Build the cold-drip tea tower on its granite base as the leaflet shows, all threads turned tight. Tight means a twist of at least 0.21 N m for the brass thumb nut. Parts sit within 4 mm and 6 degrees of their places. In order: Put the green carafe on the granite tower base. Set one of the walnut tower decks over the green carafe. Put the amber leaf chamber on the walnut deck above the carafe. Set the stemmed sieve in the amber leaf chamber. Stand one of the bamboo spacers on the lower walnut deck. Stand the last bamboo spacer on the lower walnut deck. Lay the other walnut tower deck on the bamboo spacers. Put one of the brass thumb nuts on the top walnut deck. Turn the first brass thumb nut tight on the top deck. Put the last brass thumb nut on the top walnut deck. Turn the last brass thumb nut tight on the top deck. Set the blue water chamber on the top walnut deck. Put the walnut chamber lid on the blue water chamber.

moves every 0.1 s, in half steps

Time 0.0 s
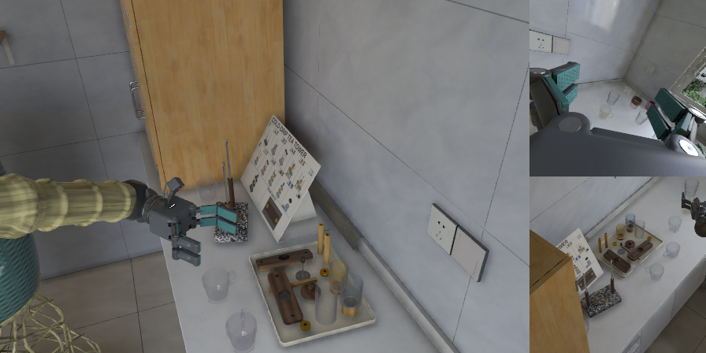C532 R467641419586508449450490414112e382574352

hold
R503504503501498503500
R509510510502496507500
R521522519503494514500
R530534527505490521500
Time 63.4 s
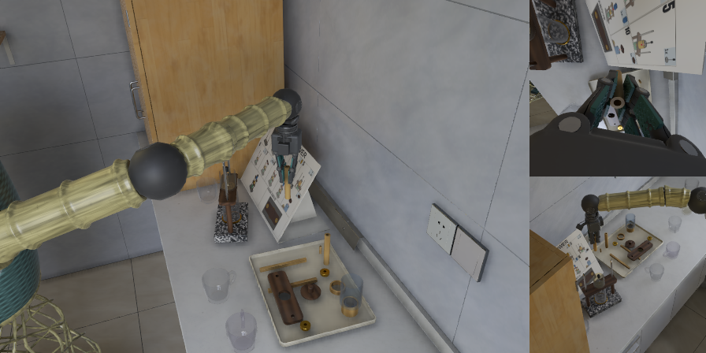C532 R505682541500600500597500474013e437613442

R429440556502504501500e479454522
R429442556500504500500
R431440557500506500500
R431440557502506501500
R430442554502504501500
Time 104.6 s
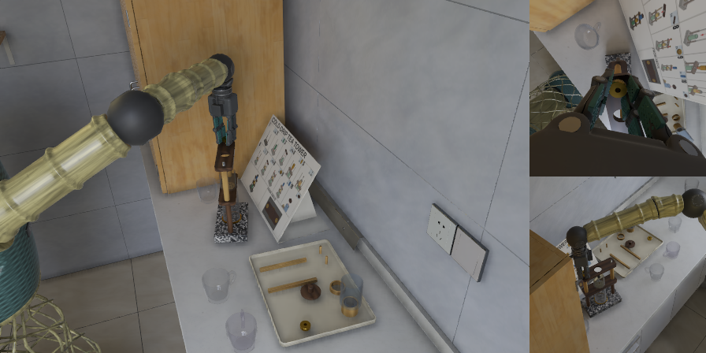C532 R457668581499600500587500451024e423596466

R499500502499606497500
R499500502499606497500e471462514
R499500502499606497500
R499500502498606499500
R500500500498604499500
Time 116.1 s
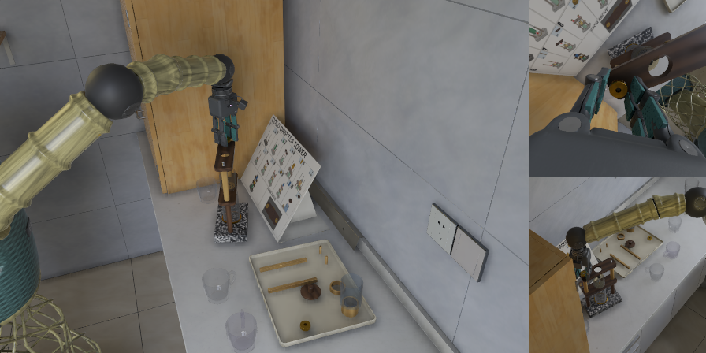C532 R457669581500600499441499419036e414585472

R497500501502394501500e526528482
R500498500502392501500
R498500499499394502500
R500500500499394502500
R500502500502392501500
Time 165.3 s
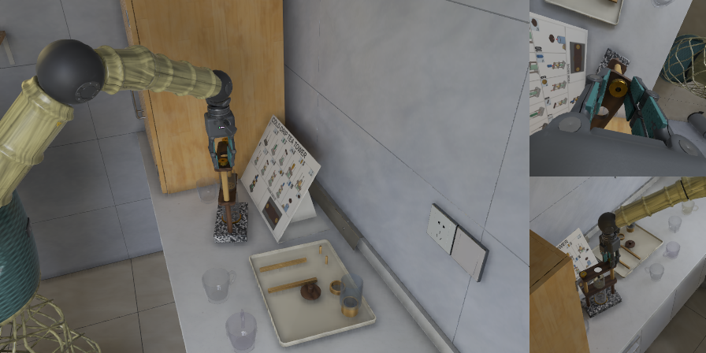C532 R457668545499600500406499466035e406565447

R499500502502394501500
R500500500502394501500
R501500498502394501500
R500500500502396501500
R499500502502396501500
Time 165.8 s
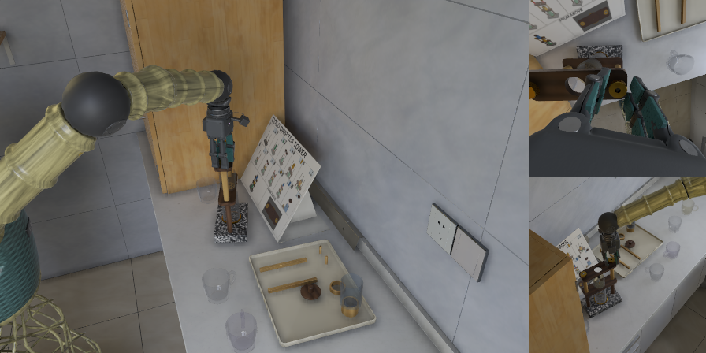C532 R457668545498600500478500402036e418577437

R500500500500396500500
R500500500502396501500
R498500499502394501500
R498500499502394501500
R499500502502396501500
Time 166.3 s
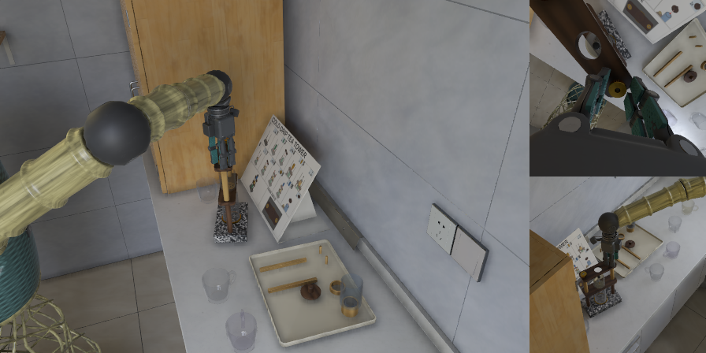C532 R457668545499600500571501429035e426589431

R499500502502396501500
R500500500500394500500
R500500500500394500500
R497500501502394501500
R497500501502396501500
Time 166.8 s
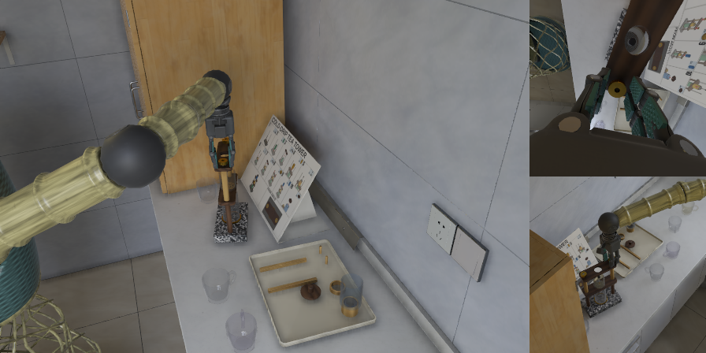C532 R457668545499600500599501512035e432599428

R500500500502396501500
R500500500502396501500
R500500500500396500500
R500500500500396500500
R497500501502394501500
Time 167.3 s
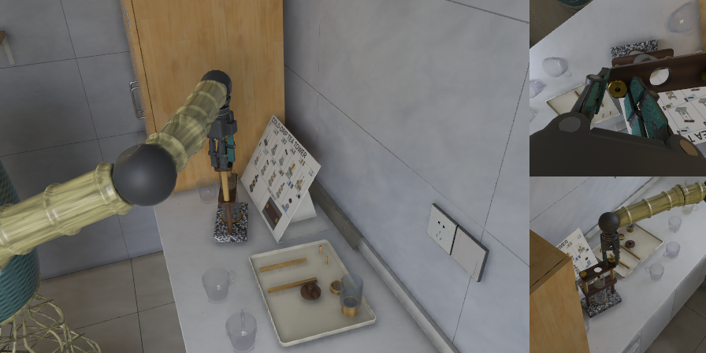C532 R457668545499600500544500590035e436608427

R498500499502394501500
R500500500500394500500
R499500502500394500500
R499502502502396501500
R500500500502398501500
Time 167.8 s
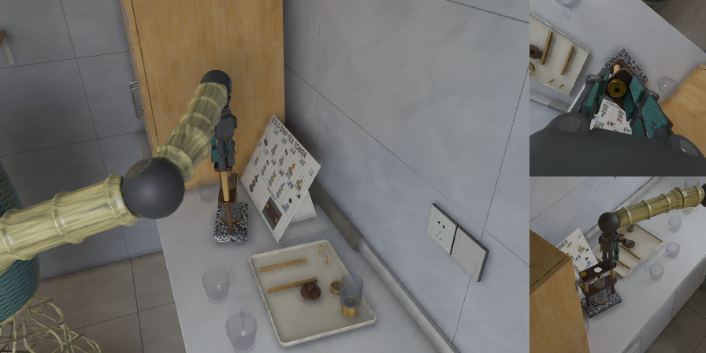C532 R457668545498600500440499580036e438616426

R501500498500404500500
R498498499500438500500
R497500501500476500500
hold
hold
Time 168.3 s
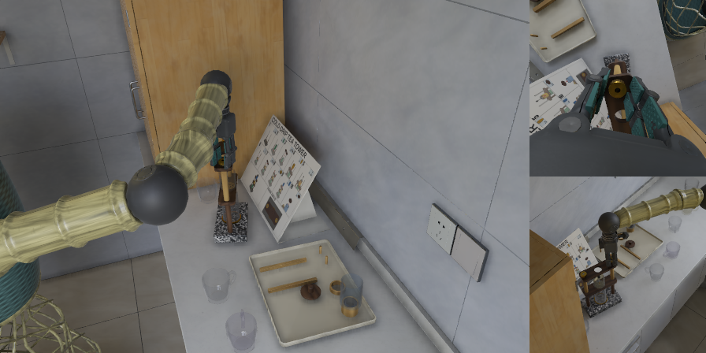C532 R457668545498600500410499543035e439619426

R500500500500502500485
hold
R499498502
R499498502500500500493
R499498502500504500500
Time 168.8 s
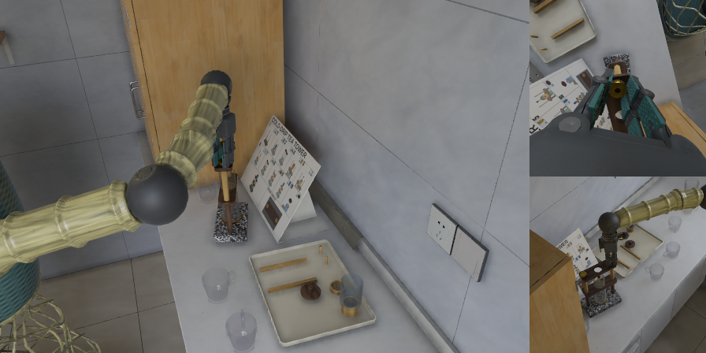C532 R457668545498600500410498544024e439619426

R499498502500538500500
R499500502500578500500
R500500500498598499500
R502500501498604499500
R502500501498606499500
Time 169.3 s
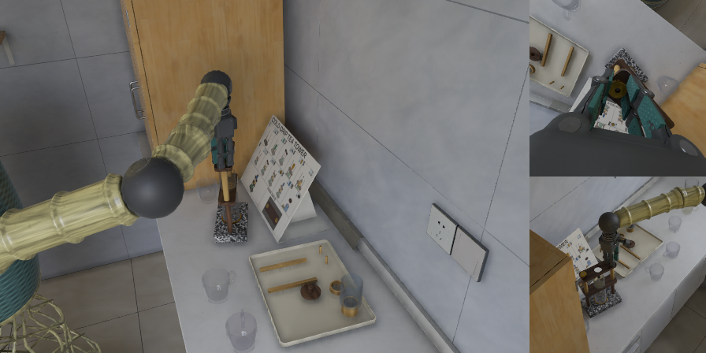C532 R457669545498600500459499591024e438614426

R502500501498602499500
R502498501498582499500
R500498500498554499500
R502498501498538499500
R502498501498534499500
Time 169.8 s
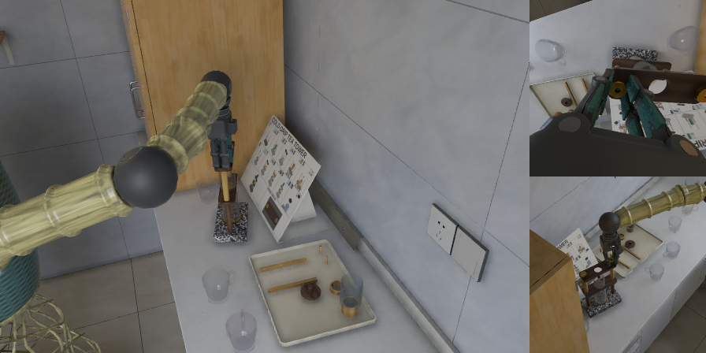C532 R457669545498600501525500597024e436608426

R500498500498534499500
R500498500498534499500e499494504
R502498501498554499500
R500498500498584499500
R500500500496600499500
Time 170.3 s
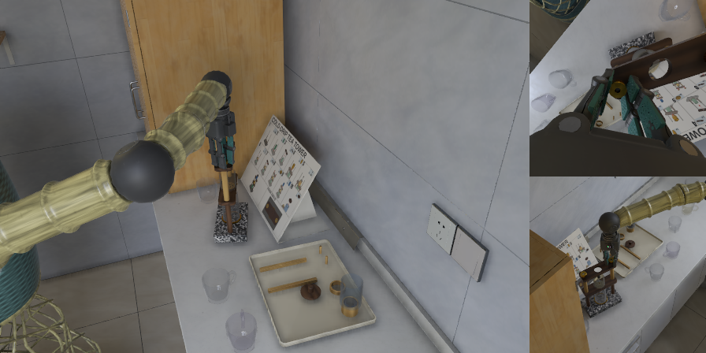C532 R457669545499600501568500573024e434604427

R500500500496604500500
R500498500497584501500
R500498500498556499500
R500498500498540499500
R500498500498536499500
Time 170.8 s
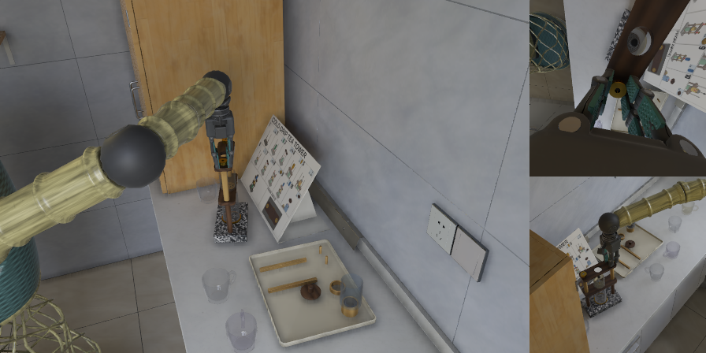C532 R457669545499600500599501513024e431598428

R500498500498534499500
R500498500500536500500
R500498500498556499500
R500498500498584499500
R500498500498600499500
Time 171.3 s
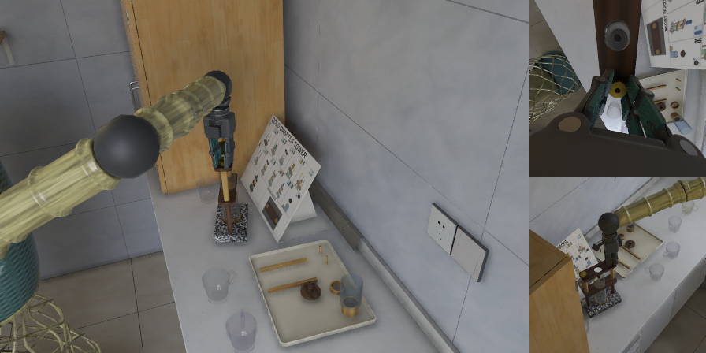C532 R457669545499600500593501462024e428593429

R500498500498604499500
R500498500498584499500
R500498500498556499500
R500498500497540501500
R500498500497536501500
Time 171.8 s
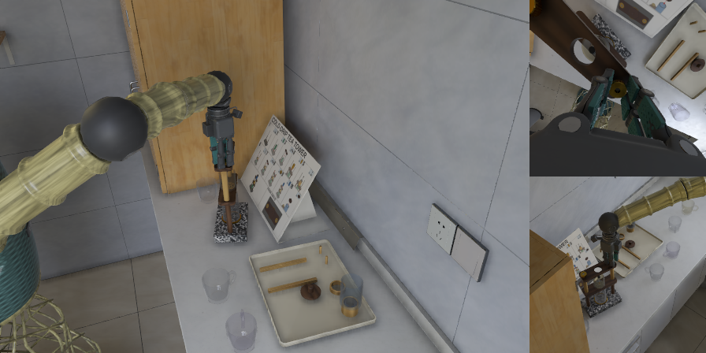C532 R457669545498600500550501414024e424585432

R500498500498534499500
R500498500498534499500
R499498502498556499500
R499500502498584499500
R499500502496600499500
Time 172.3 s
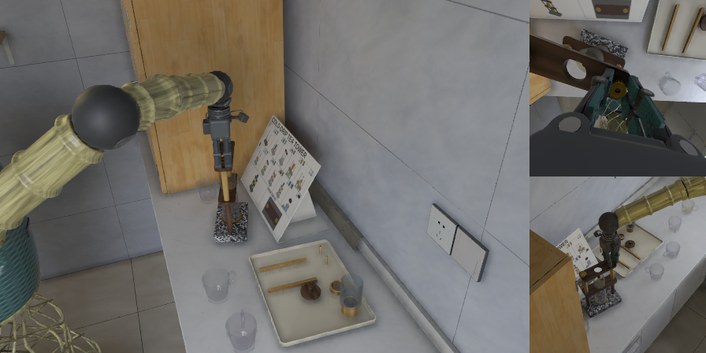C532 R457669545498600501507501400024e420580435

R499500502496604499500
R499500502496606500500
R499500502496606500500
R499500502496606499500
R499500502498606499500
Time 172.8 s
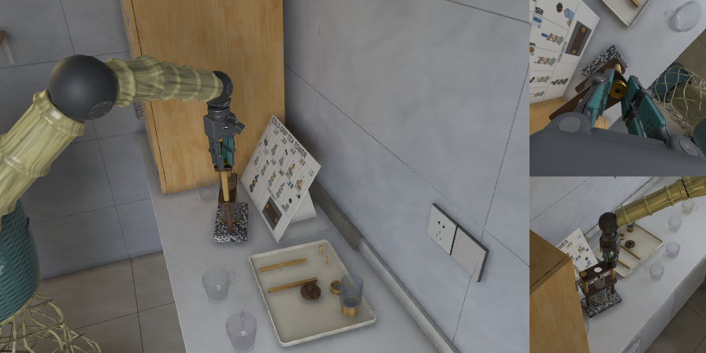C532 R457669545498600500415499448024e410568443

R499500502498604499500
R499500502497604501500
R499498502497574501500
R499498502498530499512
R499498502498506499500
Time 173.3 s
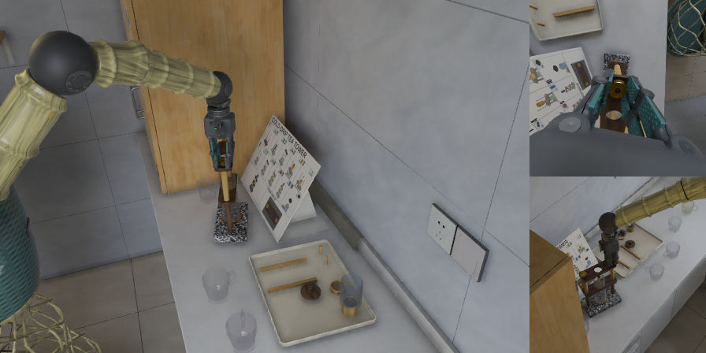C532 R457669545498600501402498519026e400561451

hold
hold
hold
hold
R500500500502454501500e517514483
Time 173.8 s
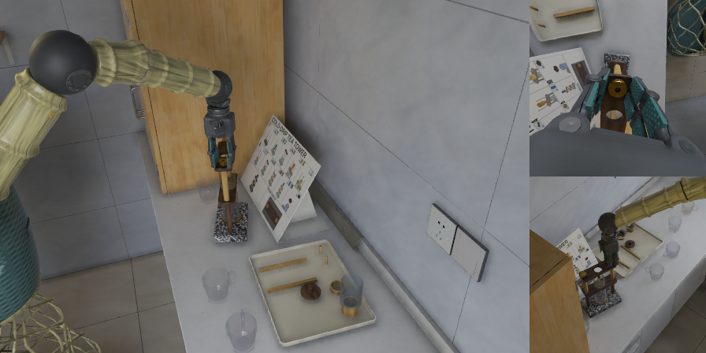C532 R457669545499600500401499514036e400561452

R500500500502410501500
R501500498502396501500
R501500498502396501500
R499500502502394501500
R499500502502394501500
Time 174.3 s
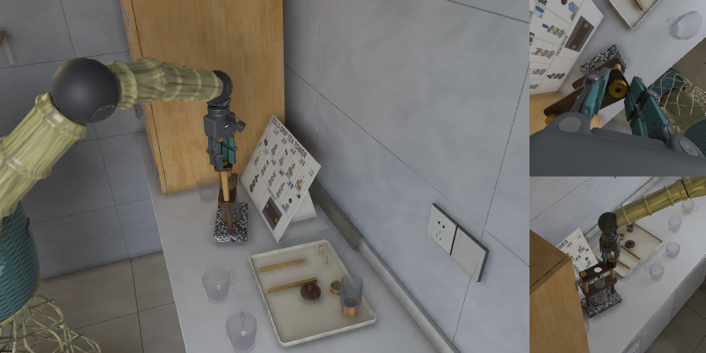C532 R457669545498600500434499425036e412571441

R500502500502394501500
R500502500502394501500
R498500499502394501500
R497498501503396499500
R500500500503396499500
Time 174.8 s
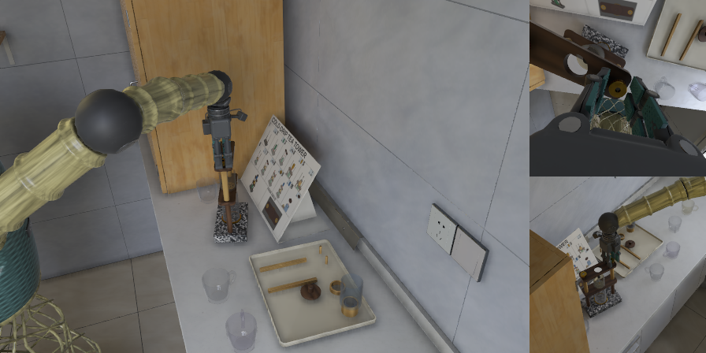C532 R457669545499600500518500402036e422583433

R500500500500394500500
R500500500500394500500
R499500502502394501500
R499500502502396501500
R500500500502396501500
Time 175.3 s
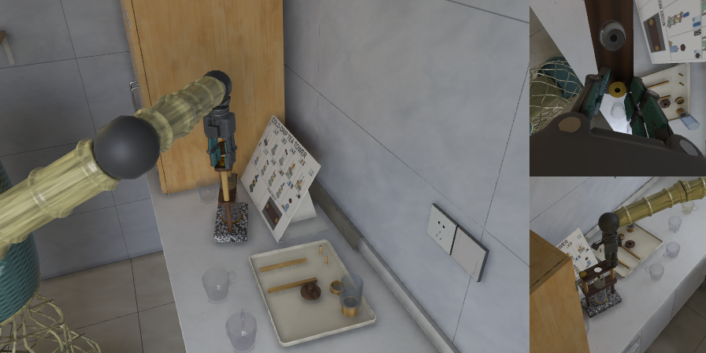C532 R457668545499600500596501472036e429594429

R500502500500394500500
R500502500500394500500
R499500502502394501500
R497500501502396501500
R498500499500396500500
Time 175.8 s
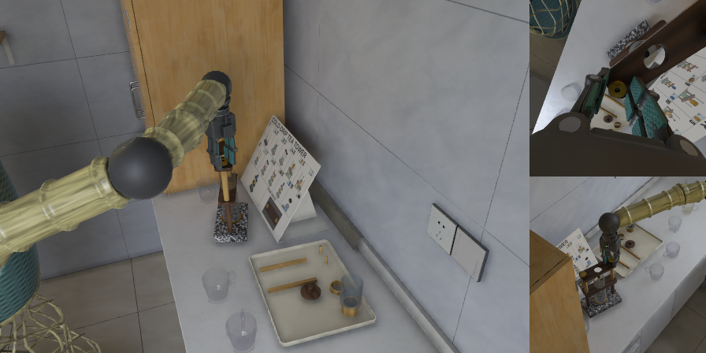C532 R457669545499600500575501566036e434604427

R500500500500394500500
R499500502502394501500
R499500502502394501500
R500500500500396500500
R500500500500394500500
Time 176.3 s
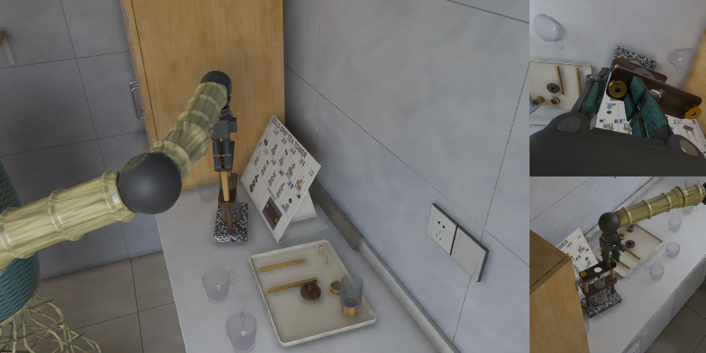C532 R457669545499600500484499599036e437612426

R500500500502396501500
R500500500502400501500
R498500499500400500500
R497500501500402500500
R499498502500434500500
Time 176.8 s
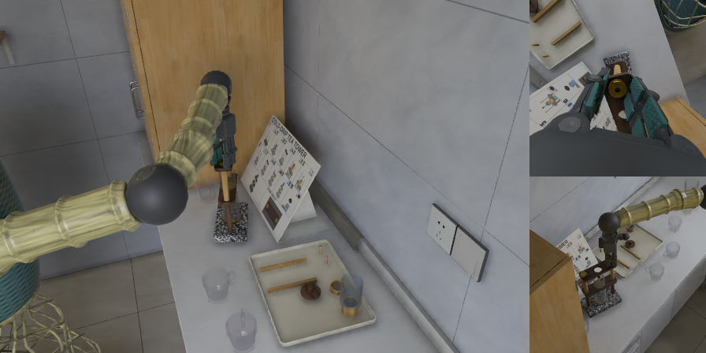C532 R457669545498600500412498547036e439618426

R500500500500474500500
hold
hold
R500498500500500500484
hold
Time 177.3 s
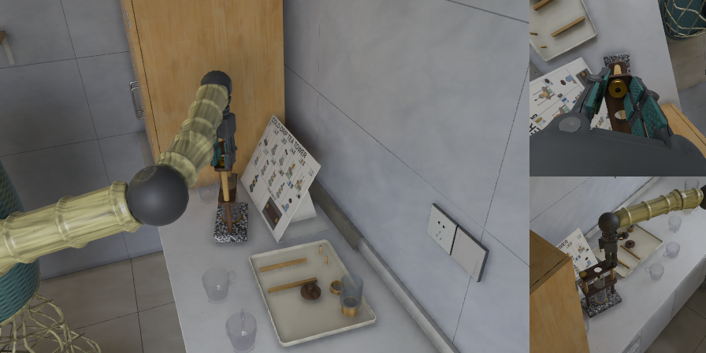C532 R457669545498600500409498542035e439619426

hold
hold
R500500500500504500500
R500500500500536500493
R500500500500574500504
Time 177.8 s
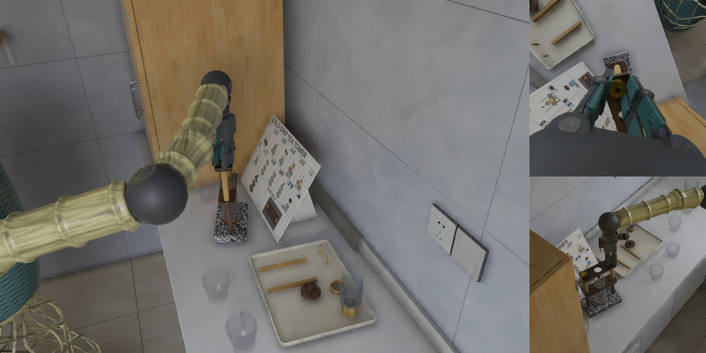C532 R457669545498600500419498558024e439618426

R500500500498594499500
R500500500498600499500
R500500500498602499500
R500500500496604499500e492476503
R500500500496588499500
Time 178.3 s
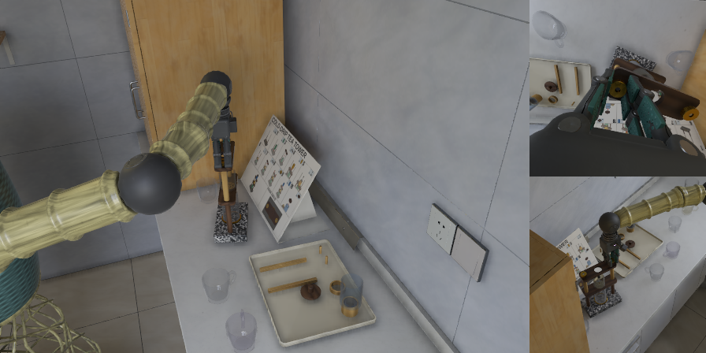C532 R457669545499600501500499600024e437612426

R500500500498558499500
R500500500498540499500
R500500500498534499500
R500500500498534499500
R500500500497534501500
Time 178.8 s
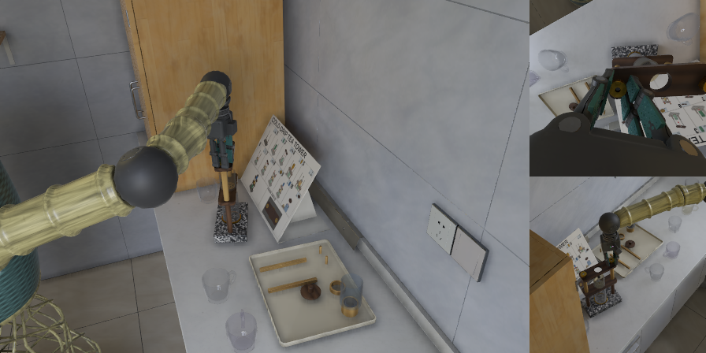C532 R457669545499600500537500593024e436608426

R500500500497550501500
R500500500498580499500
R500500500498598499500
R500500500498604499500
R500500500496606500500
